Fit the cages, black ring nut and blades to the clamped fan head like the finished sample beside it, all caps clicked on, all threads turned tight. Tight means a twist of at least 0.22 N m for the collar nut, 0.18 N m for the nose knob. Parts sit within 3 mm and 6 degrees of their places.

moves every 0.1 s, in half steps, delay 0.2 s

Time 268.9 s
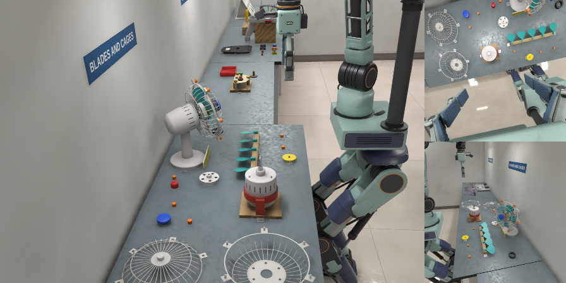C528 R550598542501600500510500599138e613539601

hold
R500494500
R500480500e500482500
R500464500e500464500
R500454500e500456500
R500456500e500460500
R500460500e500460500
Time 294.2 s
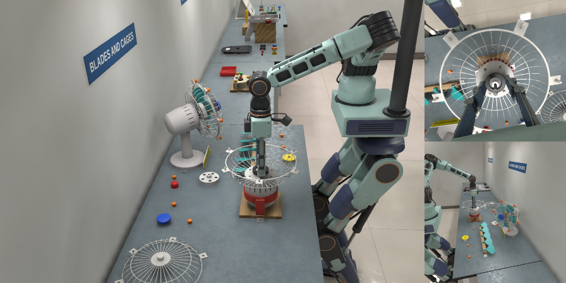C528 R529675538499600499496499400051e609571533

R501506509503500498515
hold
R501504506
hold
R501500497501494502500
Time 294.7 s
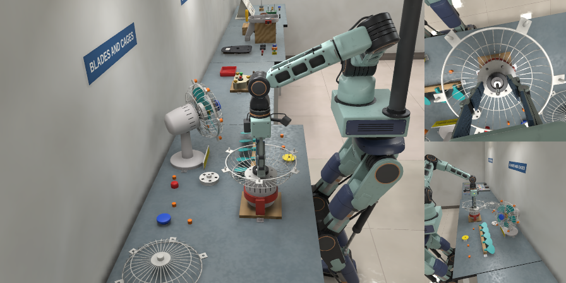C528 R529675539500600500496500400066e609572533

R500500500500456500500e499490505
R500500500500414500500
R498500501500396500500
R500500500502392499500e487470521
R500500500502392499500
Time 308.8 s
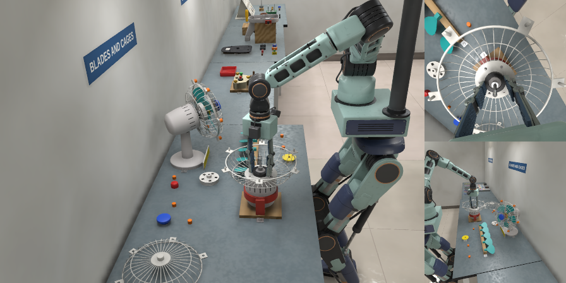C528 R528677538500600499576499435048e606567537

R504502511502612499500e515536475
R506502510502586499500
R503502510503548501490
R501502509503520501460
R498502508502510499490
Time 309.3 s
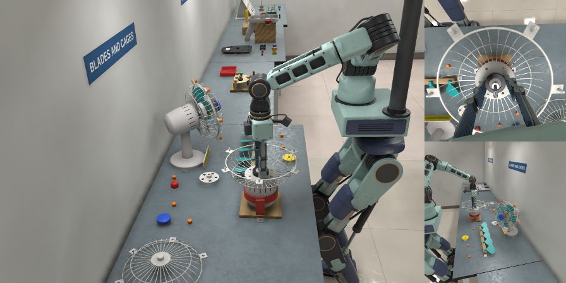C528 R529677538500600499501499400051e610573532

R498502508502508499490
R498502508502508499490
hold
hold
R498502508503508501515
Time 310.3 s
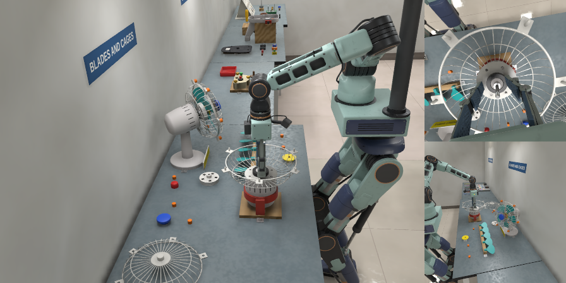C528 R529677539500600500496500400065e609573532

R500486500
R500458500e513492502
R498432501e521496500
R496420500e519502496
R467430503500490500536e487504501
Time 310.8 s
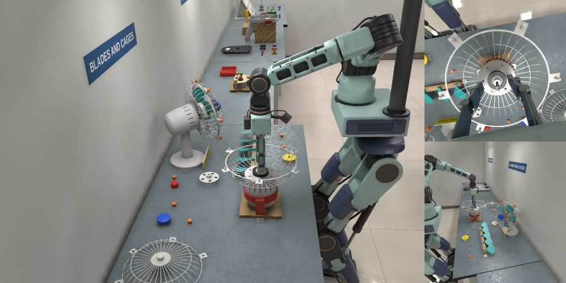C528 R529669539500600500496500400066e612572532

R422458506502470499500e433506512
R386482511501456497500e392512522
R369492514499452498500e375518532
R367496518498450501500e374526542
R368502520498448501500e375534552
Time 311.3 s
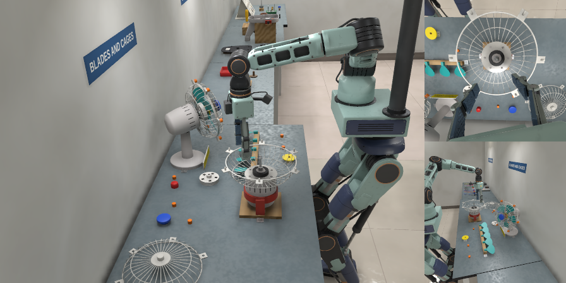C528 R507658541501600501524501403102e593575536

R380516529498446501500e387536557
R398534544498440501500e405536556
R430552555497442502500e435532543
R462568562497446502500
R490574562499454503500
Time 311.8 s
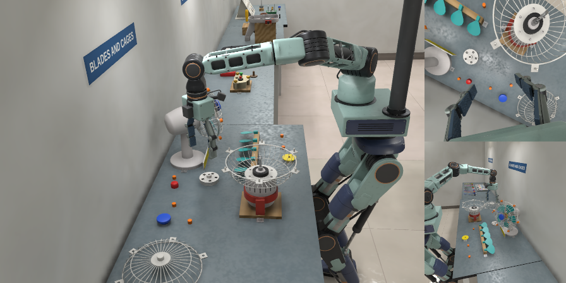C528 R478664551501600501569500428102e564585551

R508576565499458503500
R517576564498462501500
R520574565500462500500e494512501
R521576564503462501500
R521576564500464500500
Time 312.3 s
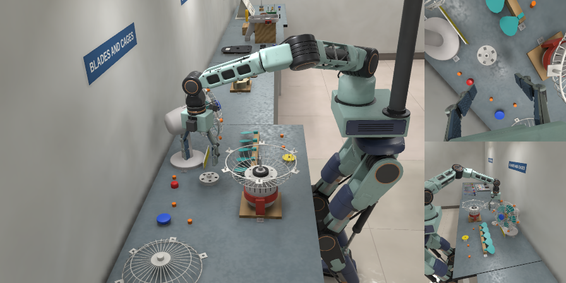C528 R479685569500600499592500461102e561588553

R521570560500466500500
R516558551500470500500
R512540532502480499500
R505518516
R499502503501498502500
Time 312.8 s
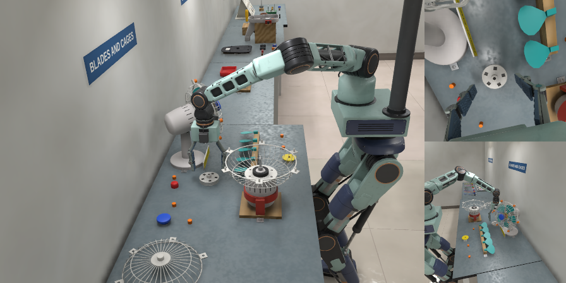C528 R484702583500600500599500488102e557591557

hold
R500500500500500500500
R499510498
R497524495
R494532494e494528497
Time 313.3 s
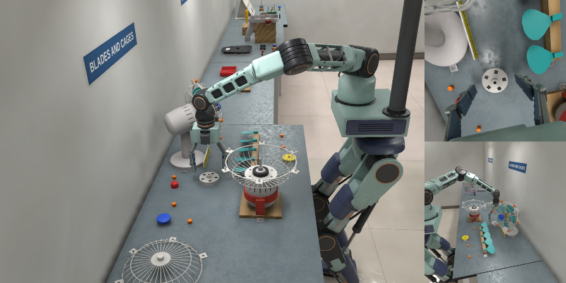C528 R484703583500600500599500489102e556592557

R496534498
R500526500500500500460
R500512500500500500460
R499502498500500500460
R499500498500500500460
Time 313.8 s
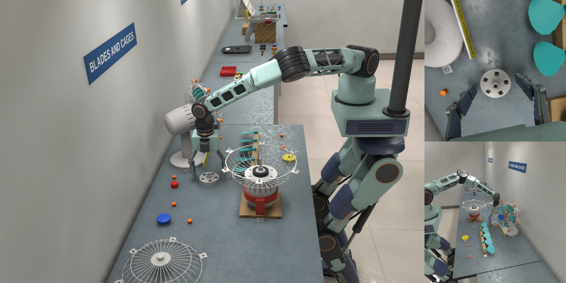C528 R483710583500600500599500489097e555597557

R500500500500500500460
R500500500500500500490
R500500500500500500490
R500500500500500500490
R502488499
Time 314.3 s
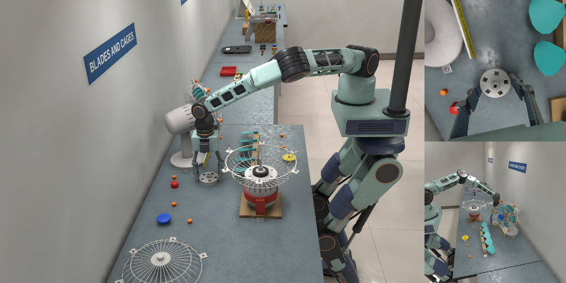C528 R483710582500600500599500489075e555597557

R502466499
R506438494500498500500
R513416487500494500500
R521398481500490500500e541436483
R525388476500488500500e547436482
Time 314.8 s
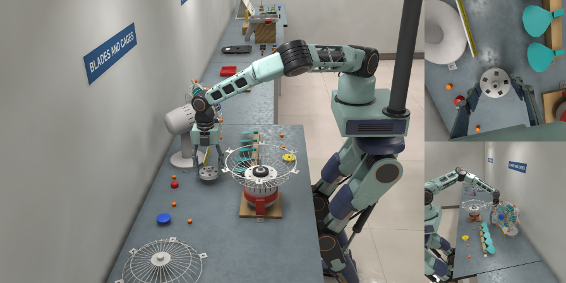C528 R484697581500600500600500491075e559588556

R526380473501486497500
R528380472501486497500
R534386466501486497500
R545394455502486499500e566442489
R560418439502486499500e577450480
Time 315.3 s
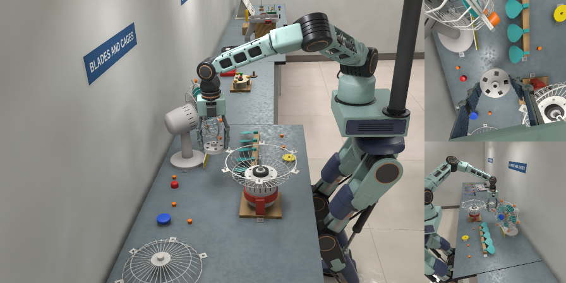C528 R492666574500600500600500504075e573569553

R574450421500484500500e585458475
R584478414499484498500e589468473
R591492410501486497500
R587500412501488497500
R586502413499488498500
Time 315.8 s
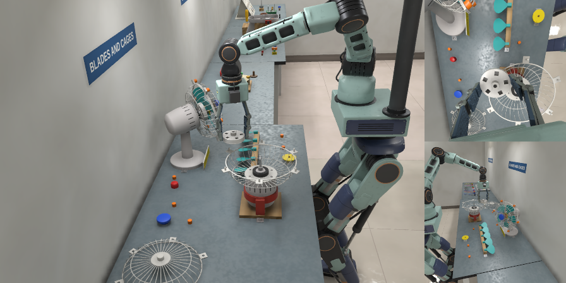C528 R513653553499600500598501517075e597558547

R569512432500490500500
R541528460500494500500e532510483
R518532480499496498500
R503518494
hold
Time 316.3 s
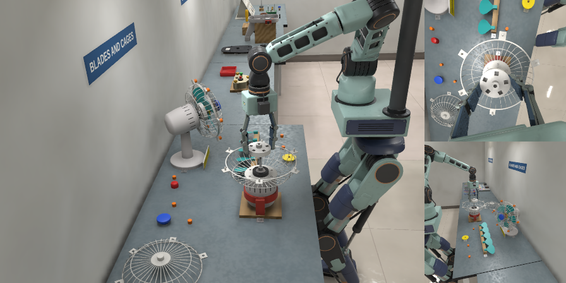C528 R528658538500600501597500525075e610558543

hold
R500498500
hold
R500500500
R501510502
R504518502
R503524501
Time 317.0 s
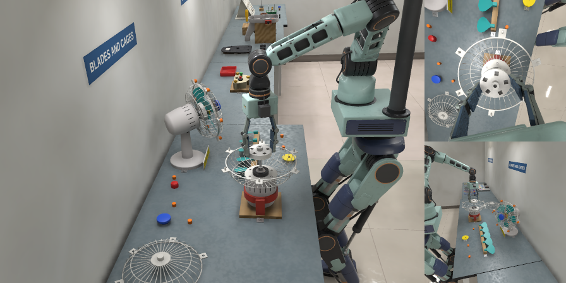C528 R528659538500600500597500525075e610558543

R503530501
R503532501
hold
hold
R501502502
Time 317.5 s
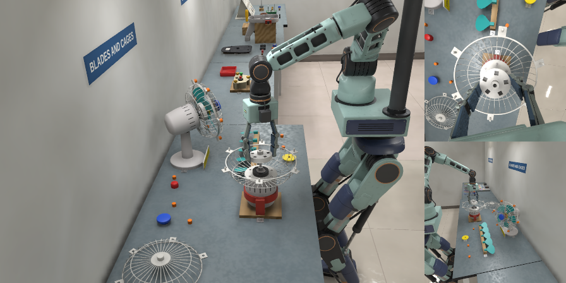C528 R528663538500600500597500525075e609559542

R502498503
R501496502
R497498499
R496498500
R497498502
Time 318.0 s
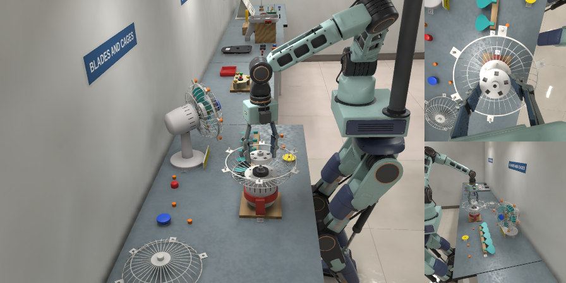C528 R529664538500600500597500525075e609559542

R501498502
R504498500
R503500498
R501500497
R501500502
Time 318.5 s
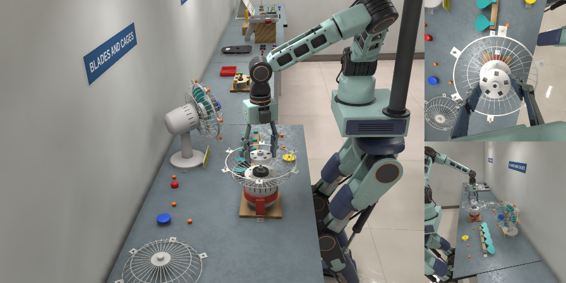C528 R529663538499600500597501525075e609559542

R499500505
hold
R501500502
hold
R500502500
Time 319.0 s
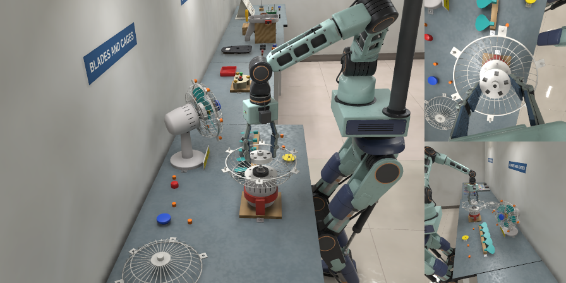C528 R529663538500600500597500525075e609559542

hold
hold
hold
R501514502
R501526502
R501532502
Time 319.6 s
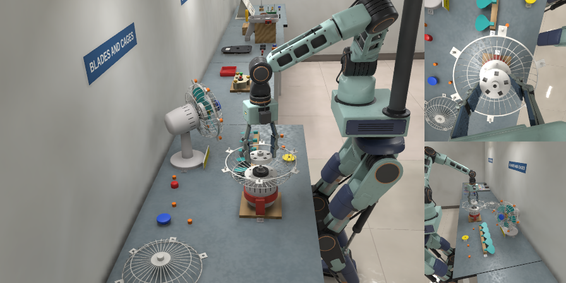C528 R529665538500600500597500525075e609559542

R501530502
R501518502
hold
hold
R501502502500500500515
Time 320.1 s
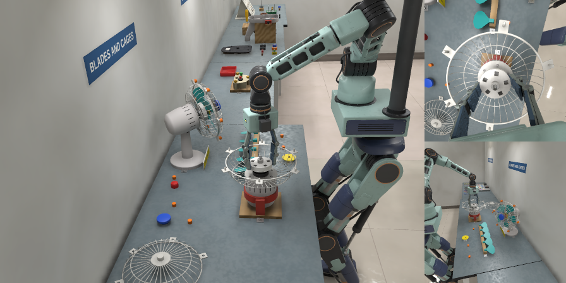C528 R529670538499600500597500525075e607561540

hold
hold
hold
R500494500e502504496
R500472500
R499450503500498500500
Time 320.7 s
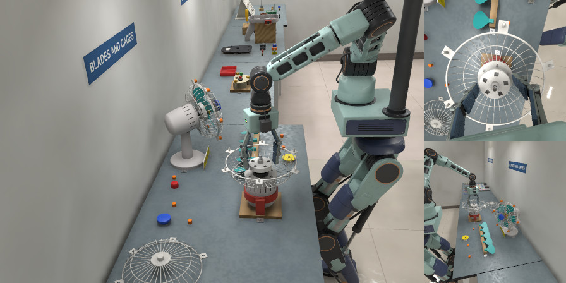C528 R529671538500600500597500525090e608562540

R498442524499490498500
R497446550501482497460
R495462586501470497460
R495478614501458497460e475456552
R493492627500452496465e467460554
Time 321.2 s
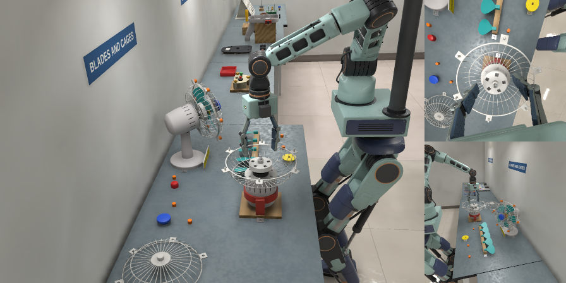C528 R528658546500600500594500535085e608552548

R492502625498450497500e459466557
R493528618498442497500
R495556603500438496500
R496588572500436496500
R498610540499442498500e423534508
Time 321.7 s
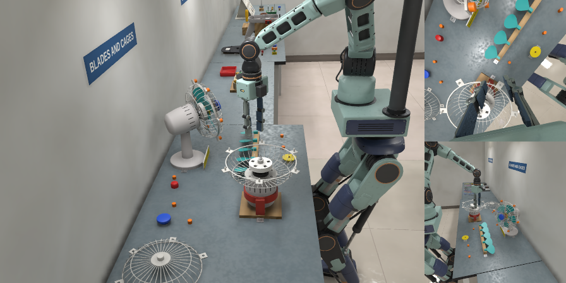C528 R526660579503600499566499575045e594545563

R499624519499446498500e422548497
R500618504499454498500e426552497
R500598500497462499500e440546500
R501570497498474501500
R502536499498486501500
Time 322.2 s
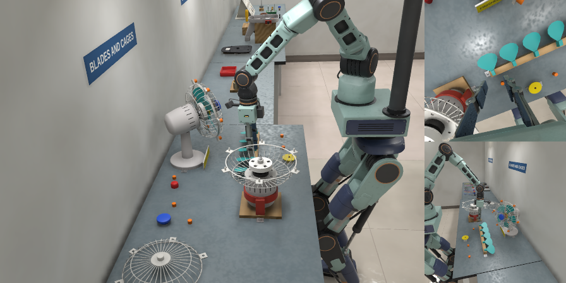C528 R526690587507600500523499597045e574557564

R500512500
R500500500
hold
R499500498500500500479
R499510498
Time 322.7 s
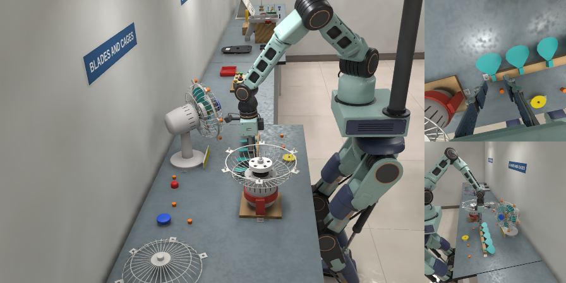C528 R526697587506600499514500599045e571559565

R499522498
R497528499
R497526499500500500475
R499516498
hold
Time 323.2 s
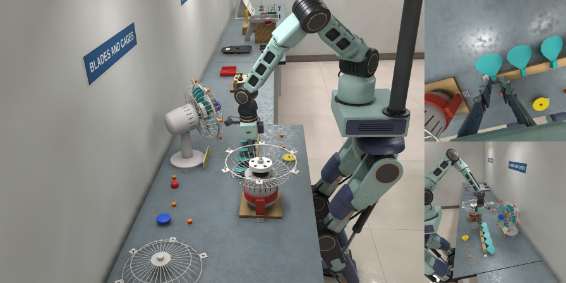C528 R526702586507600499514500599022e568562565

hold
R498498501499500503500
R500494500501500509500
R502486499503500512500
R502472499502500508500
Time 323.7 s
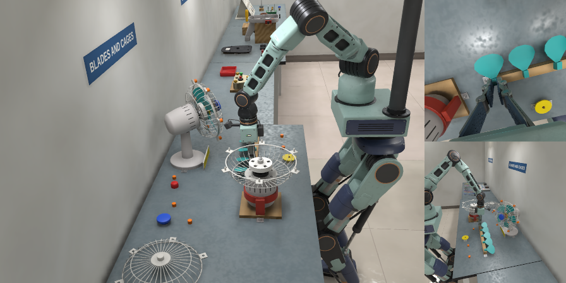C528 R526703586505600499513500599011e569561565

R500458500
R500444500500502500500
R502434499500504500500e545466497
R500410500500508500500e557458499
R499390498500512500500e571450507
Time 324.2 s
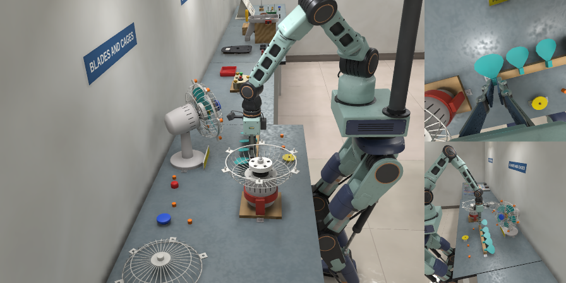C528 R526692586500600500514500599011e578553566

R499378487500516500500e577450508
R498382469502518499500e573460506
R495408436502518499500e559480491
R491436406502518499500e544502472
R489464386502516499500e529518458
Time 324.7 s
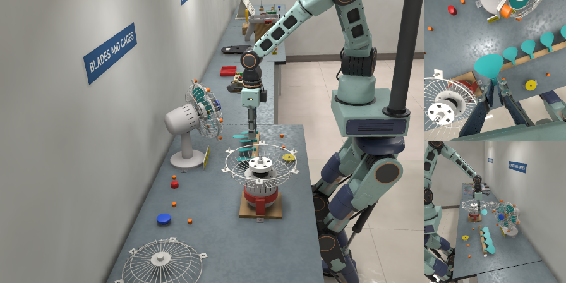C528 R526662581499600500527500596011e597541567

R490484376499514498500e517528450
R490496376497514499500e510534450
R491500382498512501500e506534455
R494514415498508501500e500530465
R496528449498506501500
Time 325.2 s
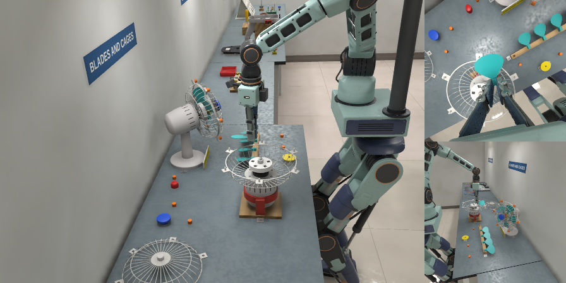C528 R523655550500600501541499591011e602549554

R498524480
hold
hold
hold
R498510501498500497500
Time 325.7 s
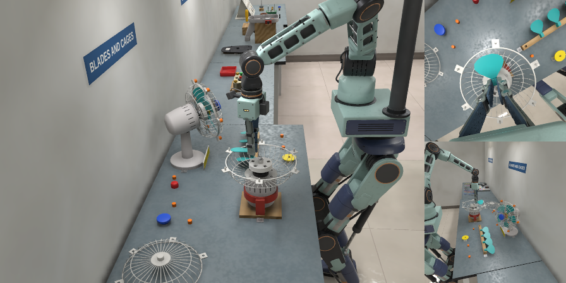C528 R523659541500600500544500590011e601552551

R498520501496502493500
R500522500
R501520502
R503520501500498500500
R500520500
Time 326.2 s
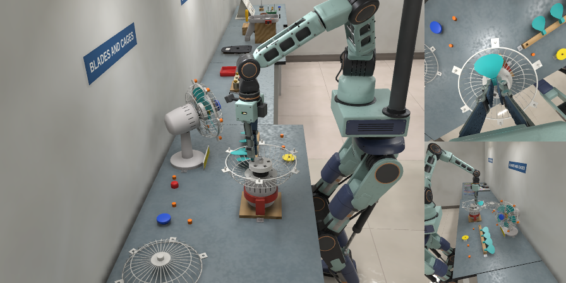C528 R522663541503600498545500589011e598554550

R500512500
R500504500
hold
hold
R500500500500500500510
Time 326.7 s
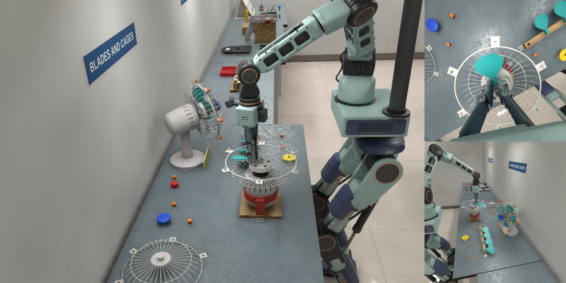C528 R523666541503600498544500590011e597555550

R500500500500500500507
hold
hold
R498486501
R497462506
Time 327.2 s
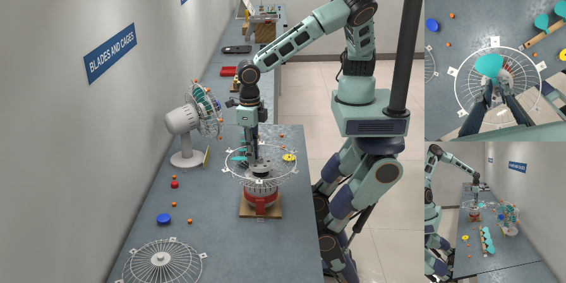C528 R523666541503600498544500590018e597555550

R484452532500496500527
R464464572500492500500e474486527
R450478601501488497500e455492531
R449486614501488497500e446496539
R459500617499486498500e447498540
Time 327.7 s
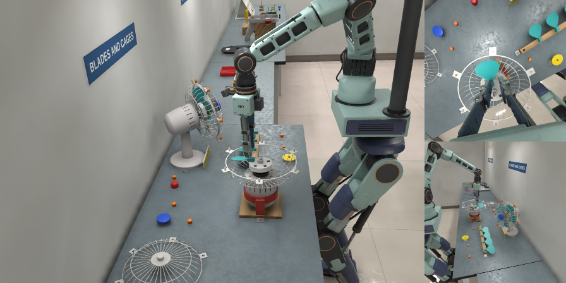C528 R517658552503600498541500591032e593551556

R477524615499486498500
R503552607502486499500
R526574591502486499500
R540586576500488500500e471508517
R548592569500488500500e467514515
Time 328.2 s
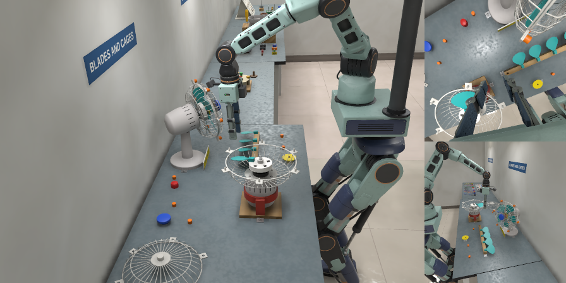C528 R511664582505600498528500596045e580551566

R552596569502488499500e460518519
R548594567502488499500e454522525
R543582558500490500500e454522529
R534562545500492500500e462518527
R522538529500494500500e475512517
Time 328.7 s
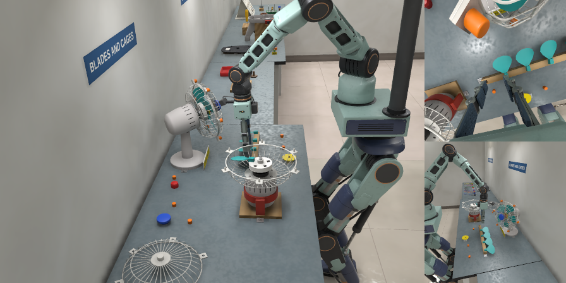C528 R524690601506600499517500599045e569556572

R510516513e490506506
Re500502500
hold
hold
R499512498500500500479
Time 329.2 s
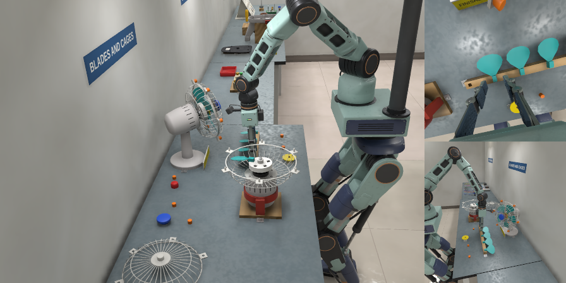C528 R528697606506600499513500599045e566558575

R501524497
R502528499
R502524499500500500467
R500514500
hold
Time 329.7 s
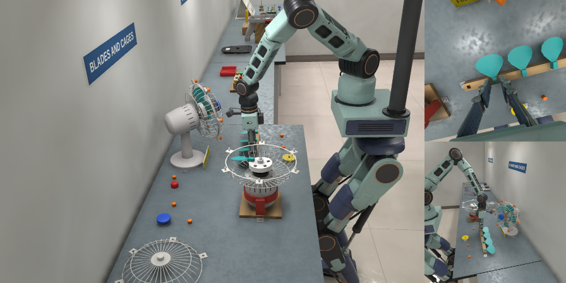C528 R528702606506600499514500599022e562561575

hold
hold
R500496500501500509500
R502488499501500513500
R502470499502500511500
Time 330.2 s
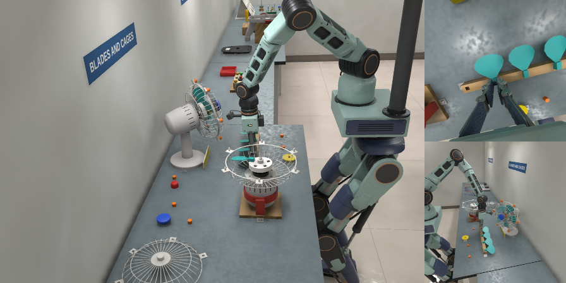C528 R528703606506600499514500599011e563560576

R498456497501498502500
R488444484502492499500
R479436468500484500500
R467424448500476500500
R457412430500470500500e553476469
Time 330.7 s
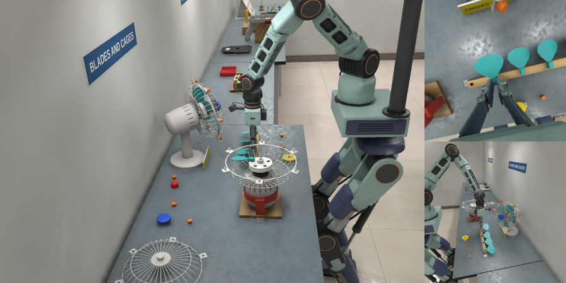C528 R527692604500600500509500600011e573551575

R453408423502466499500
R450404418502464499500
R452408419499464498500
R461414414499464498500
R477428398500460500500e528494488
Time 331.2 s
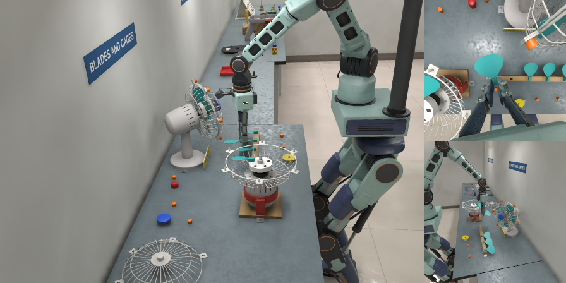C528 R515667584500600501480499598011e585545570

R497446384498458501500e530498480
R520472377498460501500
R539494377500462500500
R547508379500464500500
R549514390499468498500
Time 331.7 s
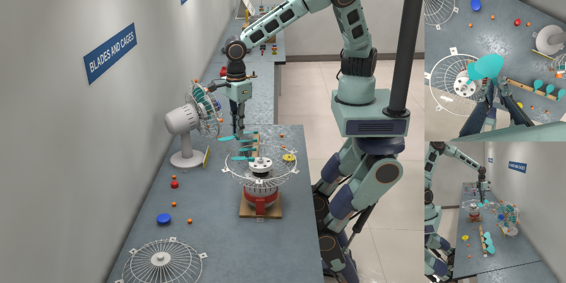C528 R514653555500600500445500584011e593544565

R537526420497476499500
R522536455497486499500e505516476
R508526482e500512484
R501508495
R501500502500500500500
